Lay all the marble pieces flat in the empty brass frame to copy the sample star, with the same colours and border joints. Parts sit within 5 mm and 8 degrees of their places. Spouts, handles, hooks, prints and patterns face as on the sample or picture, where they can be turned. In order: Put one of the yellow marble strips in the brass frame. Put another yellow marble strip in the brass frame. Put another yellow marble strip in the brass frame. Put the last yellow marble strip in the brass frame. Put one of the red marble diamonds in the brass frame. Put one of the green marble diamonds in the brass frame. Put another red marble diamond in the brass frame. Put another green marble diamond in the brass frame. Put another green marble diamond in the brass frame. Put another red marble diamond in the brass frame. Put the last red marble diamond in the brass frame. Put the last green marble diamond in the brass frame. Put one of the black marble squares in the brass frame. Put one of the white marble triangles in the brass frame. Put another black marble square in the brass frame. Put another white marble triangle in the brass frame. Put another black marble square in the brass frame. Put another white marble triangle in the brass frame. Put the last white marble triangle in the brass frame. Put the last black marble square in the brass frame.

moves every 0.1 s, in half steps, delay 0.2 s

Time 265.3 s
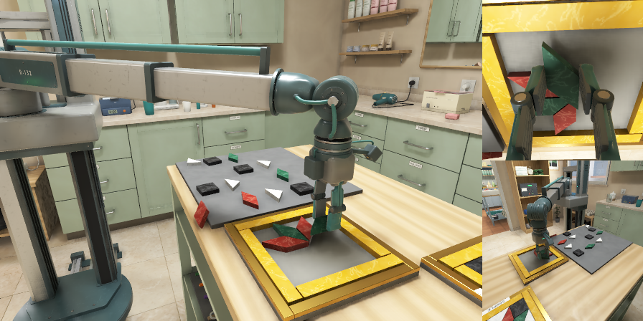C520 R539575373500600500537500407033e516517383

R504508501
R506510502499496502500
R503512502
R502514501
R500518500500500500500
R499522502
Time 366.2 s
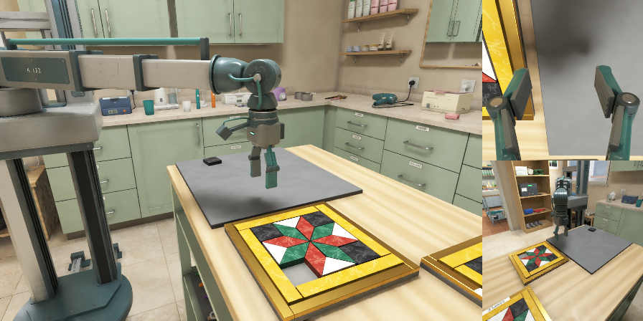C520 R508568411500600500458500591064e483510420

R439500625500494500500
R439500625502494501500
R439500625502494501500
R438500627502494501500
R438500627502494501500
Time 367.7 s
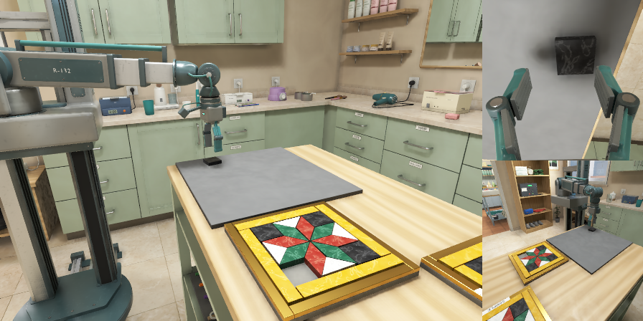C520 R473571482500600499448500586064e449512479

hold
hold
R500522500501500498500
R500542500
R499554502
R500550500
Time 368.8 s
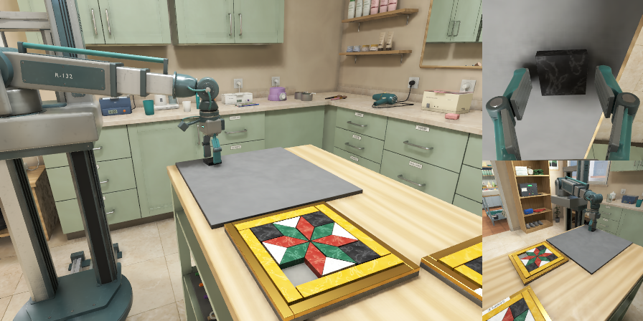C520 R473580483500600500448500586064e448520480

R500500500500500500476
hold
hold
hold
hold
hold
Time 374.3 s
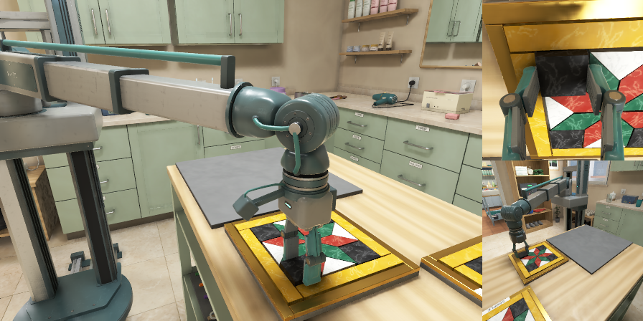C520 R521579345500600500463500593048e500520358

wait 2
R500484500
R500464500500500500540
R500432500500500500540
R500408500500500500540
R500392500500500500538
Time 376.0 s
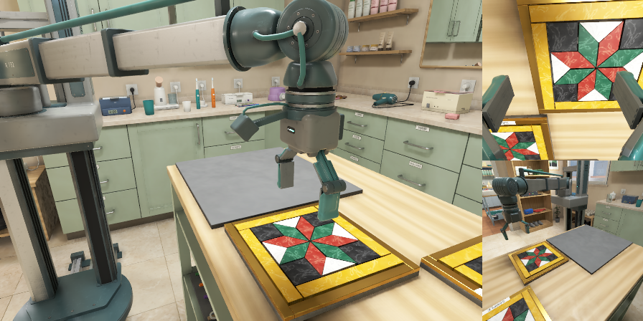C520 R522552345500600500463500593096e500496358

hold
hold
hold
hold
hold
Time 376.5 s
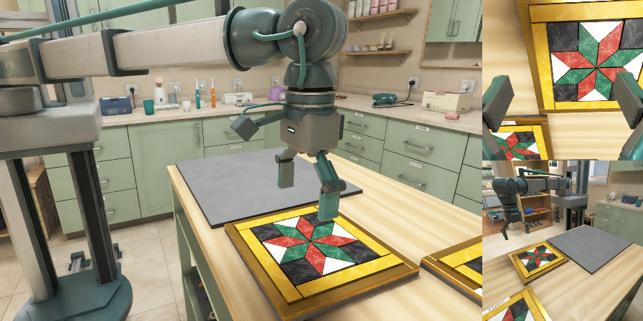C520 R522552345500600500463500593096e500496358

done
